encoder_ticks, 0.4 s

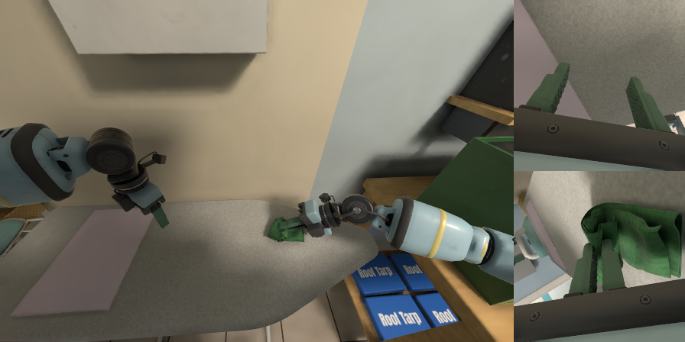R joints 82 49 -83 107 -74 36 -137, 456 -75 918, 8 81 -59, -7 -58 -81, 8. L joints 120 60 -102 117 94 -86 27, 426 286 1003, 0 0 -100, -49 -87 0, 66. Torso joints 465. Base. Head 2 40. Camera 161 3 1392, 76 2 -65, 3 -100 0
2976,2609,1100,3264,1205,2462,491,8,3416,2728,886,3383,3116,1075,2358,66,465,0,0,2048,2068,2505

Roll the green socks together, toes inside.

2816,2618,1247,3185,1447,2510,161,22,3416,2728,886,3383,3116,1074,2357,66,464,0,0,2048,2068,2505
